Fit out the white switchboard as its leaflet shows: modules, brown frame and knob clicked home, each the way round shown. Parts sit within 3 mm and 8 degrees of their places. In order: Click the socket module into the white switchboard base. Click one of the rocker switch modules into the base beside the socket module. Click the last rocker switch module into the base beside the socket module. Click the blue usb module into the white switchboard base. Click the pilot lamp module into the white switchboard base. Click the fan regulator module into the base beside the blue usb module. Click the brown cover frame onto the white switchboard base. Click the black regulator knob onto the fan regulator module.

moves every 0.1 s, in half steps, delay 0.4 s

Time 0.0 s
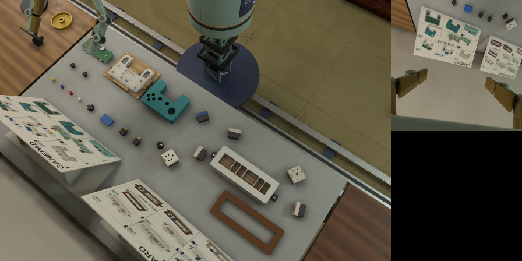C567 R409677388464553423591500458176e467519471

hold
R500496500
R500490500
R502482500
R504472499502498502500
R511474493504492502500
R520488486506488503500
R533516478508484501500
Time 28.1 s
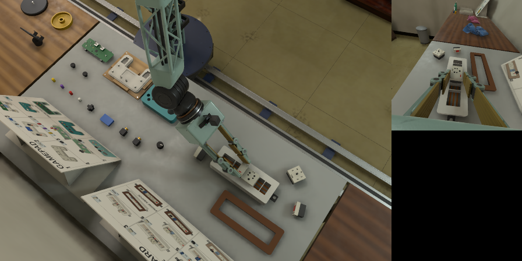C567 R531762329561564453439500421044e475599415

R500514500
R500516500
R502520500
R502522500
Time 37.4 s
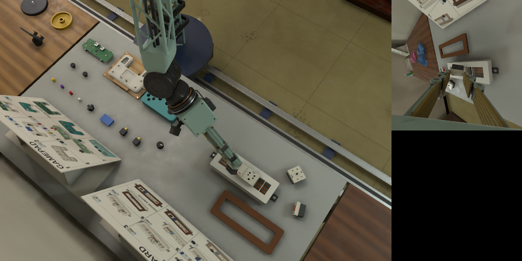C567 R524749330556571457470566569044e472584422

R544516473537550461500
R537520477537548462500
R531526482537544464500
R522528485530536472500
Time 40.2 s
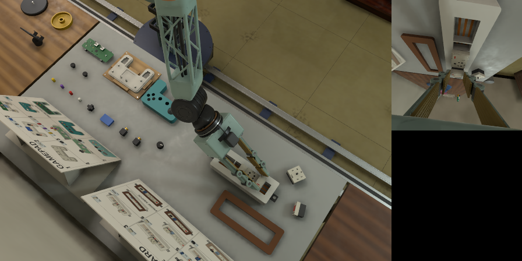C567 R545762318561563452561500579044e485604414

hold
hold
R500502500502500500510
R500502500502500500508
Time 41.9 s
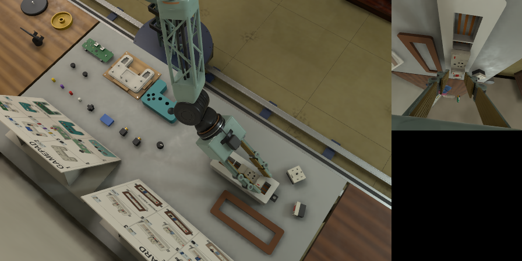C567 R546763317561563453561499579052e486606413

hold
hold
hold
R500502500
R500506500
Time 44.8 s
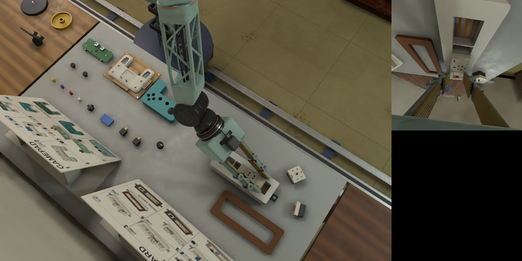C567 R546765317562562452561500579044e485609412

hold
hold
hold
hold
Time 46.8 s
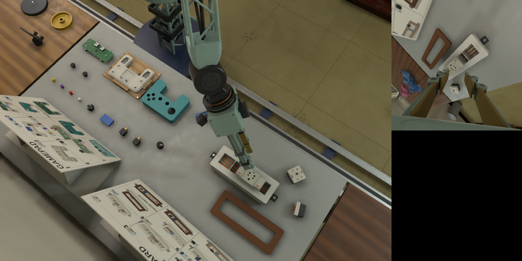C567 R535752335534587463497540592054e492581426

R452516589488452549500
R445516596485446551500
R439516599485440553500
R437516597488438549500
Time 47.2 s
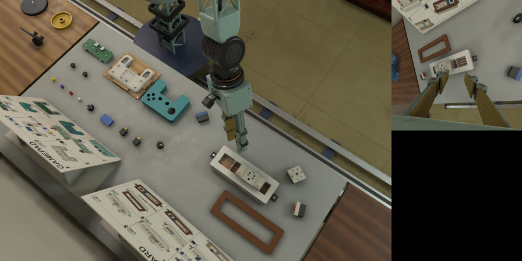C567 R528750348513592462454540579054e499571435

R436518592490438545500
R434520590489438539500
R436520586490440531500
R441524581491442523500
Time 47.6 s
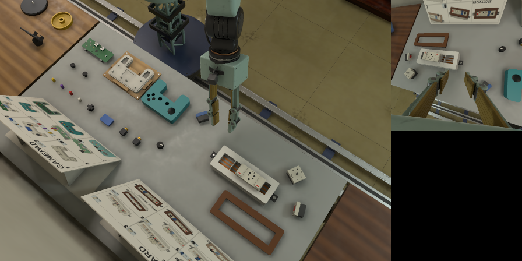C567 R518752366500589454416525548054e504565441

R450530574492446515500
R463532566495452507500
R476530547496466499500
R486524530499478496500
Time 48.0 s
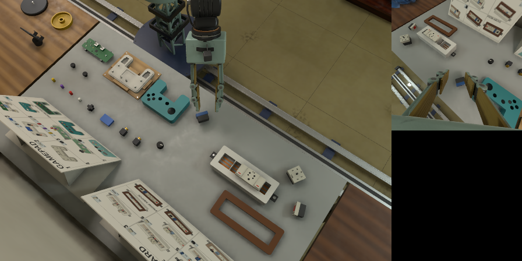C567 R505755384502584446400505504054e502566439

R492518515
R495510505502496498500
hold
R498502500
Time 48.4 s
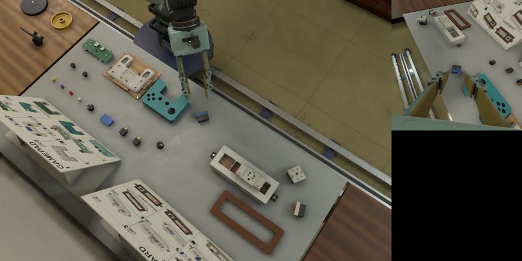C567 R498761396514581444403499474054e489574431

hold
hold
hold
hold
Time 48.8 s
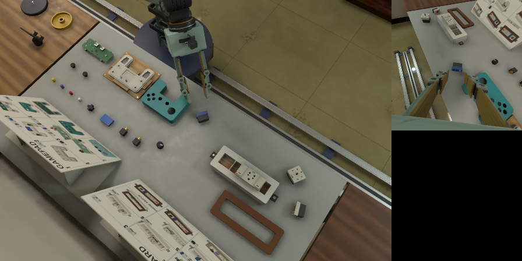C567 R497762397517582445404500471054e485576428

hold
R502504496
R503510492
R506524485
R507534479
R507540475
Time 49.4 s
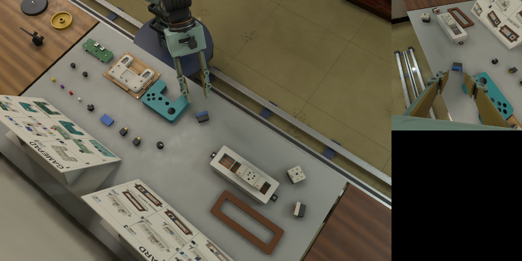C567 R497763397517582445404500471054e485576428

R507538475500498502500
R507532479
R504526482
R502516488
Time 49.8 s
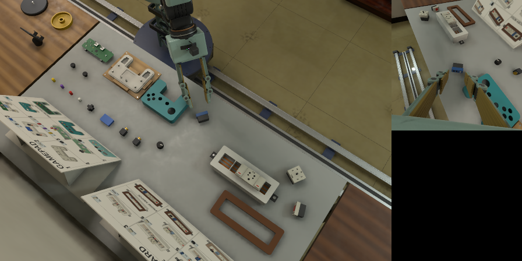C567 R498768393517582445404500471054e486581425

R501508494
hold
hold
R500500502500502500481
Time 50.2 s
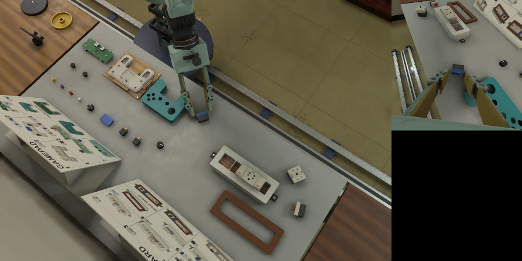C567 R499775389517582445405500470054e488588422

hold
R500500500500500500500
hold
hold
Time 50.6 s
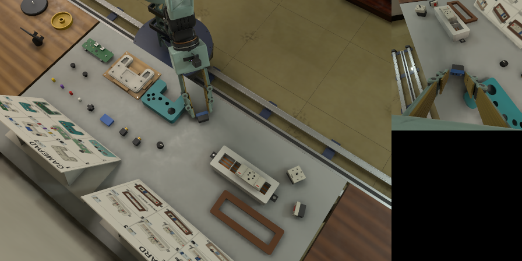C567 R499775388517582445405500470054e488589421

hold
hold
hold
R500494500
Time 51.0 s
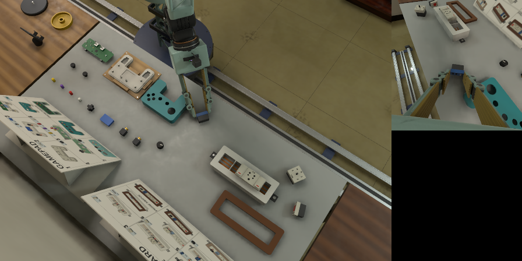C567 R499775388517582445404500471044e488589421

R500488500498496502500
R502476498497488506500
R503468494495476509500
R506462487492460517500
R509462479487446524500
R512468471482438528500
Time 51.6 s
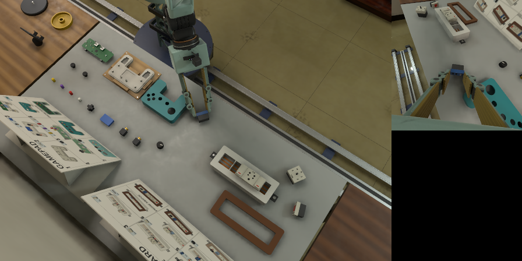C567 R499773389517582445405498469044e488587422

R514470468478434527500
R517474462476434527500
R520476458474434529500
R520478456472436531500
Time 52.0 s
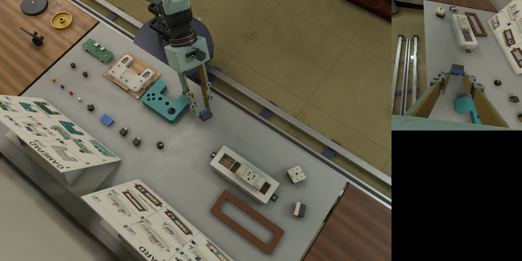C567 R501766385522580445421481442044e484581425

R520478454470436530500
R522480452468438530500
R523482451468438530500
R523486451468438530500
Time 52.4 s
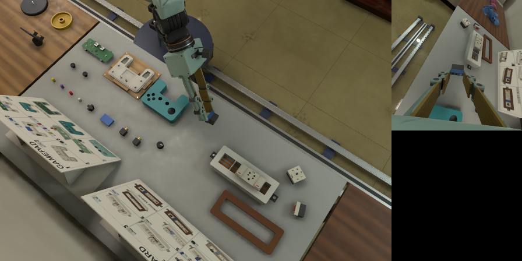C567 R505761377531577444463456418044e479578426

R523486451466440530500
R523486451464442530500
R525488451462442531500
R522490452462442531500
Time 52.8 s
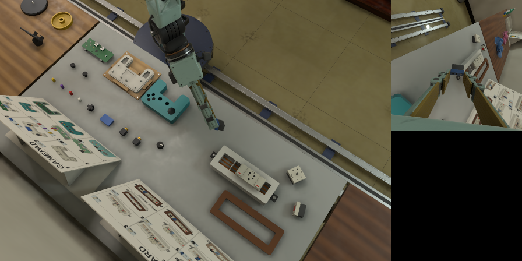C567 R509757367539573444514435425044e476577426

R523492451461442533500
R522492452462444531500
R524494453460446531500
R522496454458446531500
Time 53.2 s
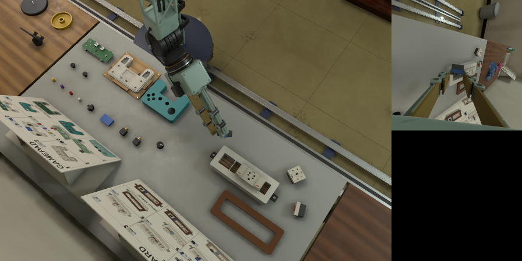C567 R514754357547569445557429459044e473579425

R522500454457446533500
R520502456457446533500
R520504458457446533500
R517508464457448533500
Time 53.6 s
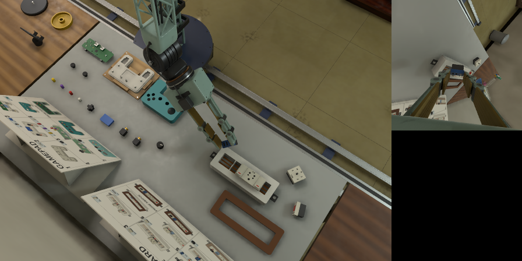C567 R519753347553566447580441507044e472583423

R516514468460452531500
R513516476467460524500
R509516481476470517500
R503514490485482510500
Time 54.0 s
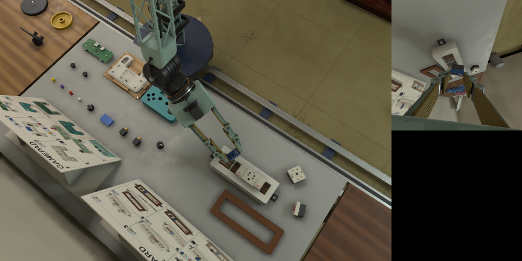C567 R523753338559564450578471555044e471588420

R501510494
R500504500498500502500
R500500500
hold
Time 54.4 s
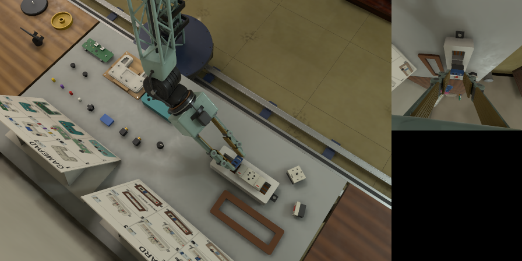C567 R526757333562563453563498578044e471593417

hold
hold
hold
hold
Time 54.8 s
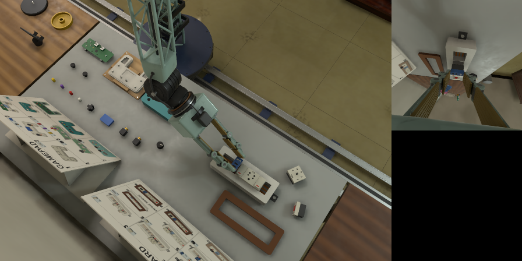C567 R526758332561563452562500579044e471595416

hold
R500504502498498500500
R500506502
R500510500
R500510500
R500512500
R500510500
R500510500
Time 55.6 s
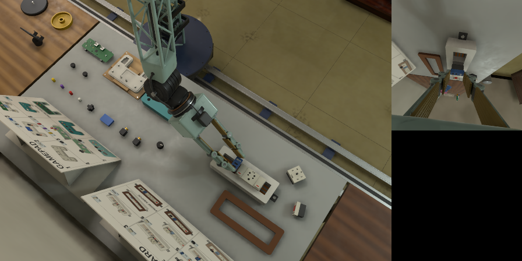C567 R526758333562562452561501579044e471595416

R500512500
R500512500
R500512500
R500510500
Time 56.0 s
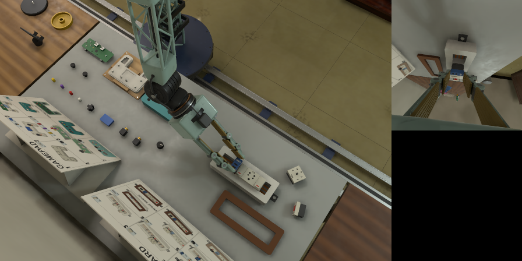C567 R526760333562562452561500579044e471597415

R500512500
R500514500
R500514500
R500512500
